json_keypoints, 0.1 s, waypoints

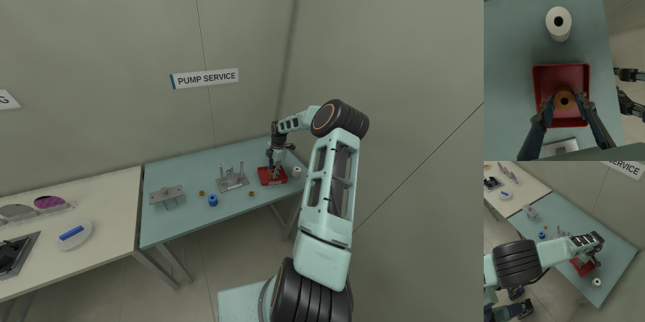R 597 -169 47, -1 0 -100, -98 -19 1, 44. Base. Camera 2 120 692, 74 -14 -66, -19 -98 0
{"arm": {"points": [597.3, -168.5, 166.6, 627.8, -162.9, 46.4, 565.4, -175.0, 46.8]}, "base": [0.0, 0.0, 0.000]}

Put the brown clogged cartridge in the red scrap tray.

{"arm": {"points": [597.2, -168.0, 164.9, 634.7, -161.5, 44.6, 558.3, -176.2, 45.2]}, "base": [0.6, -0.4, 0.000]}
